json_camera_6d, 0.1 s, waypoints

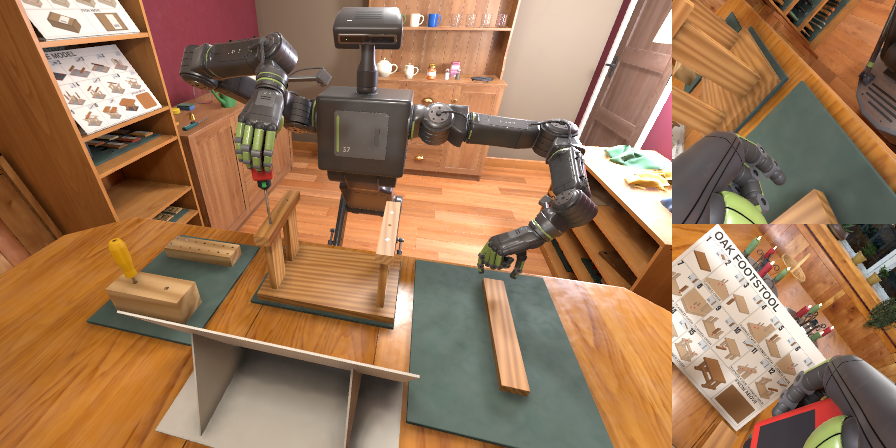R -141 -128 667, -16 87 47, -5 47 -88, 35, tips 5 20 123, 21 68 125, 5 72 125, -13 77 121, -28 80 110. L 409 120 819, -3 90 44, 97 14 -21, 40, tips 15 -9 124, 15 -84 125, 6 -44 74, -10 -40 66, -21 -39 60. Base. Camera 1397, 0 -83 -56
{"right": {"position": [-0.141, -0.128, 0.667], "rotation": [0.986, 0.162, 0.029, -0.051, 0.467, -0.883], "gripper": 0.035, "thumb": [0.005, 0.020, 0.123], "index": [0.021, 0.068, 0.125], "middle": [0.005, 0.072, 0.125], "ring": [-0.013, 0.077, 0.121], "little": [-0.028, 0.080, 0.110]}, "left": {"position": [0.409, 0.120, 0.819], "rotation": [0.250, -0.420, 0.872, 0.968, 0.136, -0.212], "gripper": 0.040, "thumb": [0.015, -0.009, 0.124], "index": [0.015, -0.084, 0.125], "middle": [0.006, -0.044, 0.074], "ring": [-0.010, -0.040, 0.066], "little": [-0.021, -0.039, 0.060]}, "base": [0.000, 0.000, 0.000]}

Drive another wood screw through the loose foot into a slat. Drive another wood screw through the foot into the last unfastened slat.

{"right": {"position": [-0.143, -0.112, 0.677], "rotation": [0.986, 0.167, 0.028, -0.059, 0.497, -0.866], "gripper": 0.021, "thumb": [0.017, 0.052, 0.114], "index": [0.021, 0.053, 0.120], "middle": [0.005, 0.063, 0.122], "ring": [-0.013, 0.073, 0.121], "little": [-0.028, 0.080, 0.110]}, "left": {"position": [0.408, 0.121, 0.818], "rotation": [0.250, -0.423, 0.871, 0.968, 0.136, -0.212], "gripper": 0.039, "thumb": [0.015, -0.009, 0.124], "index": [0.016, -0.084, 0.125], "middle": [0.006, -0.044, 0.074], "ring": [-0.010, -0.040, 0.066], "little": [-0.021, -0.039, 0.060]}, "base": [0.001, 0.000, 0.000]}
